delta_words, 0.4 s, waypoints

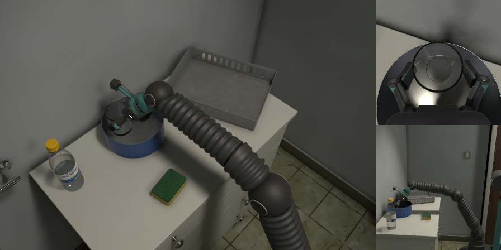R -221 852 676, -63 73 27, 39 0 92, 90. Camera 1720, 0 80 60, 100 0 0

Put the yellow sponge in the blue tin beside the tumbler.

R right 55 up 56 near 29 tipaway 1 ccw 3 tipright 1
